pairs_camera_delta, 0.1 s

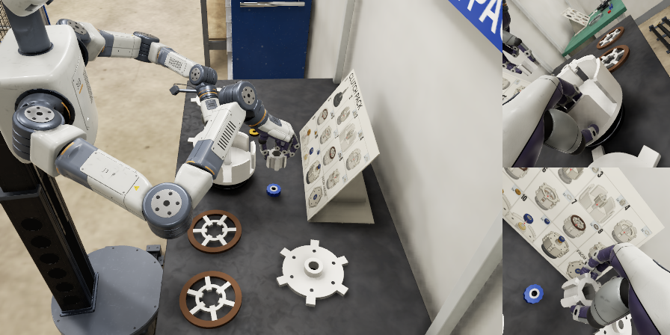R 70 -37 1154, 1 77 64, 99 -11 12, 40, tips 15 19 124, 23 75 125, 6 72 124, -10 43 57, -21 41 52. L -122 -79 1359, 9 92 38, -29 -34 89, 12, tips 17 -35 122, 21 -69 124, 4 -55 125, -13 -60 121, -27 -63 109. Base. Camera 939, 1 -74 -67

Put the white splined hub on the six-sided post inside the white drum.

R: position x=-5 y=-10 z=-4 grip=-15 thumb thumb_x=+1 thumb_y=+8 thumb_z=-1 index index_x=-1 index_y=-6 index_z=-1 middle middle_x=+0 middle_y=-2 middle_z=-1 ring ring_x=+0 ring_y=+0 ring_z=+0 little little_x=+0 little_y=+0 little_z=+0 | L: position x=+1 y=-3 z=-6 rotation rx=-0.1 ry=+0.0 rz=+0.0 grip=+14 thumb thumb_x=-2 thumb_y=+8 thumb_z=+1 index index_x=+0 index_y=-5 index_z=+0 middle middle_x=+0 middle_y=-13 middle_z=+0 ring ring_x=+0 ring_y=-10 ring_z=+0 little little_x=+0 little_y=-9 little_z=+0 | base forward=+0 left=+0 turn_left=+0.0
